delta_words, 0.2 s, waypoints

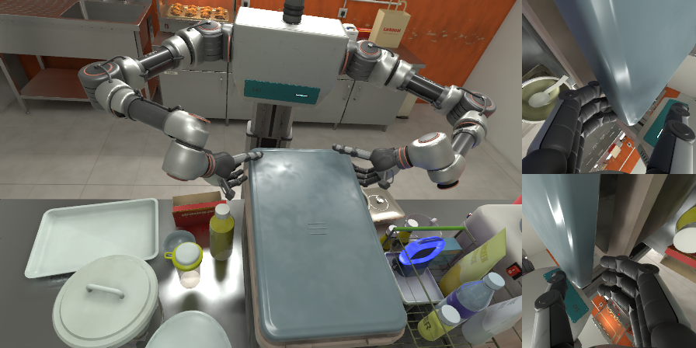R 4 587 618, 54 62 56, -62 75 -22, 56, tips 0 -76 145, 23 -2 139, 0 -3 139, -23 -12 136. L 335 582 651, -62 71 34, -68 -70 22, 80, tips 0 98 131, 23 0 141, 0 0 141, -23 7 135. Base. Camera 965, 8 69 72, 99 -11 0

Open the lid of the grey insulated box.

R left 38 up 10 near 2 tipaway 0 open 1t500501500i500500500m500500500r500500500 L left 9 up 16 away 12 tipnear 7 ccw 5 tipright 1 close 3t500500500i500505497m500505496r500503499 B500499500
